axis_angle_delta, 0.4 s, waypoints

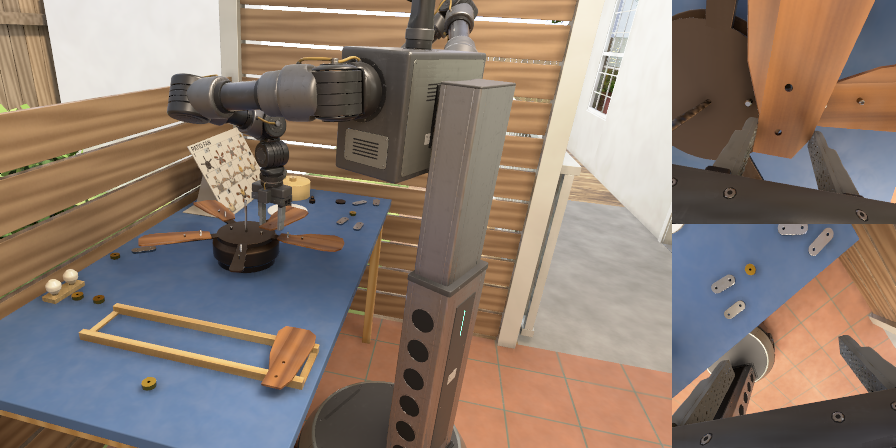R 383 -449 1075, 0 0 -100, 0 -100 0, 110. L 389 145 908, 0 1 -100, -97 -22 0, 53. Base. Camera -540 973 1436, 59 -71 -39, -75 -65 6

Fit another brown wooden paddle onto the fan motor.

right position: 0.0 0.0 0.0
left position: 6.1 -12.8 0.0; rotation: -0.15 -0.03 -0.99 3.7; gripper: 4.3
base: 0.0 0.0 0.0
